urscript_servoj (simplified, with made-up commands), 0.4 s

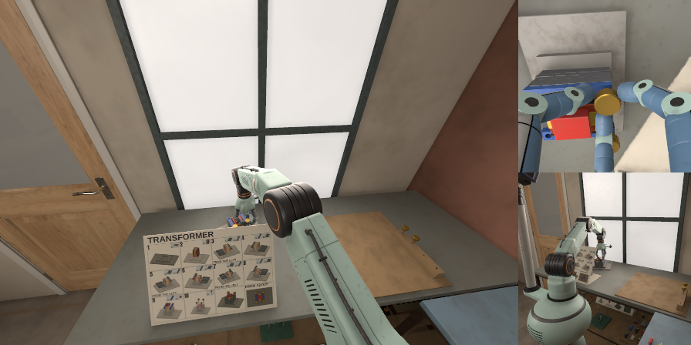R joints -16 56 55 -2 68 -153, 629 181 105, -4 -3 -100, -99 17 4, 25, tips 0 -20 146, 20 11 146, -17 9 146. Torso joints 321. Base. Camera 57 198 734, 84 -11 -53, -13 -99 0
servoj([-0.2855, 0.9759, 0.9552, -0.0362, 1.1931, -2.6761])
rq_move(210)
set_thumb([0.000, -0.020, 0.146])
set_index([0.020, 0.011, 0.146])
set_middle([-0.017, 0.009, 0.146])
set_torso([0.321])
set_base([0.000, 0.000, 0.0000])

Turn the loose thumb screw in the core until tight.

servoj([-0.2828, 0.9181, 1.0373, -0.0305, 1.1256, -2.6714])
rq_move(209)
set_index([0.019, 0.010, 0.146])
set_middle([-0.018, 0.009, 0.146])
